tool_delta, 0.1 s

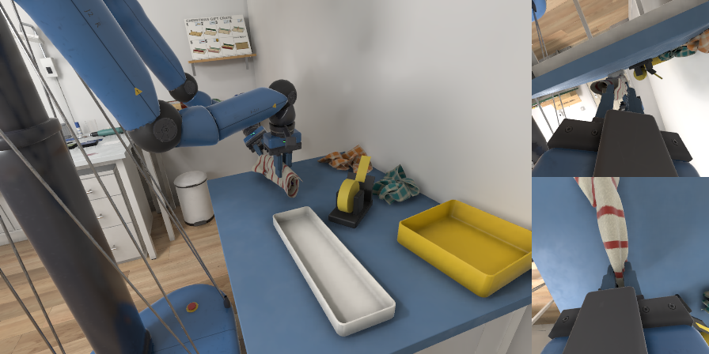R 18 324 724, -5 99 13, 93 0 36, 16. L -34 342 937, 32 33 -89, 85 -51 11, 24. Base. Camera 397, -4 42 91, 100 10 0

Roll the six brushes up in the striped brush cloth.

R501500491500500500492 L500500508499500504496 B500500500
